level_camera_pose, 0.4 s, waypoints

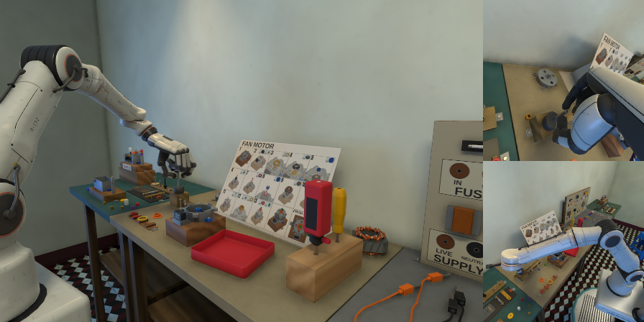R -251 259 1099, 9 100 0, 100 -9 -3, 5, tips 25 47 155, 25 86 156, 9 61 105, -14 57 94, -30 56 84. Base. Camera 366, 0 17 99, 100 1 0
R437565525509600500600491497005t500500500i500500500m500500500r500500500l500500500 B500500500

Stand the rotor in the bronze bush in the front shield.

R437565525509600500600491497001t500504500i500496500r500501499
